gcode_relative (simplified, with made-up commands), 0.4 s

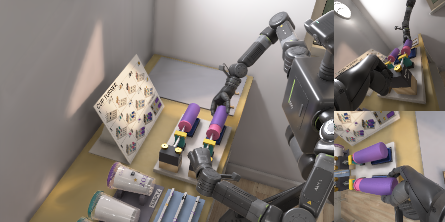R 279 -247 883, 3 94 -33, 65 -27 -71, 50, tips 15 13 124, 24 79 125, 6 77 125, -10 43 56, -22 42 51. L 418 83 917, 1 -54 -84, -4 84 -54, 0, tips 21 -44 80, 17 -49 125, 6 -43 75, -10 -40 67, -22 -39 60. Base. Camera 669 1136 2029, -8 -77 -63, -100 6 6

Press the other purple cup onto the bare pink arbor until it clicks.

T1 G91 G1 X8.4 Y19.7 Z0.8 A0.1 B-0.6 C0.0 S35.1
T2 G91 G1 X0.3 Y0.2 Z-1.4
T2 M100 (index) 0.1 1.1 -0.7
